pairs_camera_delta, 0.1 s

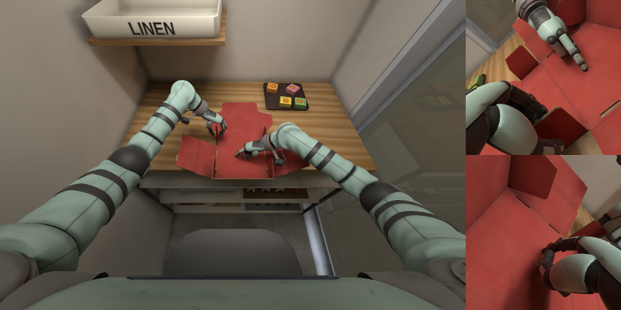R 68 11 666, -9 52 85, -95 -29 7, 0, tips 27 66 79, 24 92 102, 5 34 53. L -68 -93 678, 0 62 79, -100 4 -3, 21, tips 12 -22 105, 18 -55 106, 4 -55 106. Base. Head 0 52. Camera 1390, 0 -54 -84

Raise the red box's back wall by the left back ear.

R: position x=+4 y=+5 z=+8 rotation rx=-0.4 ry=+2.1 rz=-1.5 thumb thumb_x=+0 thumb_y=+0 thumb_z=+1 index index_x=-2 index_y=-19 index_z=+4 middle middle_x=+0 middle_y=+0 middle_z=+0 | L: position x=-1 y=-1 z=+0 rotation rx=+0.0 ry=-0.1 rz=+0.0 grip=-10 thumb thumb_x=+0 thumb_y=-5 thumb_z=+0 index index_x=+0 index_y=+6 index_z=+0 middle middle_x=+0 middle_y=+6 middle_z=+0 | base forward=+0 left=+0 turn_left=+0.0
